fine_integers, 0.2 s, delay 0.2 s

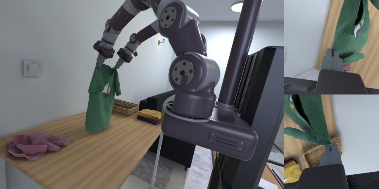R 596 -244 443, 56 -6 -83, 83 3 56, 1. L 592 -53 445, 51 -24 -83, -86 -7 -51, 2. Base. Camera 39 582 463, 37 -91 -19, -90 -40 14
59560,-24409,44307,18516,18659,5113,147,59173,-5279,44494,-19987,19938,-8205,224,0,0,0

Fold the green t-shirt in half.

64279,-24404,47954,17372,17476,6439,259,63956,-5327,48153,-18903,18806,-10252,303,-20,1,-1
